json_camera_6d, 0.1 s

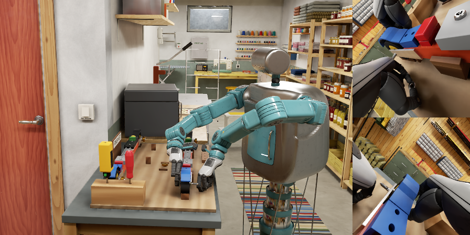R 2 249 1433, -3 99 -14, -5 -14 -99, 10, tips 15 30 125, 15 66 125, 6 44 74. L 117 298 1500, -2 98 20, 54 -16 82, 6, tips 18 -32 106, 19 -61 107, 6 -44 65. Base. Camera 1495, 1 -98 -21
{"right": {"position": [0.002, 0.249, 1.433], "rotation": [0.998, 0.020, -0.053, -0.050, -0.138, -0.989], "gripper": 0.010, "thumb": [0.015, 0.030, 0.125], "index": [0.015, 0.066, 0.125], "middle": [0.006, 0.044, 0.074]}, "left": {"position": [0.117, 0.298, 1.500], "rotation": [-0.839, -0.125, 0.530, 0.544, -0.158, 0.824], "gripper": 0.006, "thumb": [0.018, -0.032, 0.106], "index": [0.019, -0.061, 0.107], "middle": [0.006, -0.044, 0.065]}, "base": [0.000, 0.000, 0.000]}

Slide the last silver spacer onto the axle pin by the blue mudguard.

{"right": {"position": [0.001, 0.249, 1.433], "rotation": [0.998, 0.020, -0.053, -0.050, -0.138, -0.989], "gripper": 0.006, "thumb": [0.015, 0.030, 0.124], "index": [0.015, 0.062, 0.125], "middle": [0.006, 0.044, 0.073]}, "left": {"position": [0.117, 0.303, 1.501], "rotation": [-0.838, -0.121, 0.532, 0.545, -0.165, 0.822], "gripper": 0.004, "thumb": [0.018, -0.033, 0.105], "index": [0.019, -0.058, 0.106], "middle": [0.006, -0.045, 0.065]}, "base": [0.000, 0.000, 0.000]}
